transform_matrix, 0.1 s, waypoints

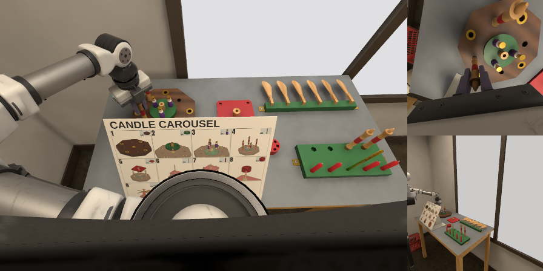R 654 197 126, 1 0 -100, 67 -75 1, 19. Base. Head -2 60. Camera 237 -2 652, 50 -2 -87, -3 -100 0
matrix: 0.745 0.667 0.015 0.654 0.667 -0.745 -0.003 0.197 0.009 0.012 -1.000 0.126; gripper: 0.019
base: 0.000 0.000 0.000
head: -0.033 1.047

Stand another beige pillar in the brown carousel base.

matrix: 0.742 0.670 0.010 0.654 0.670 -0.742 0.003 0.198 0.009 0.004 -1.000 0.120; gripper: 0.000
base: 0.000 0.000 -0.001
head: -0.034 1.040
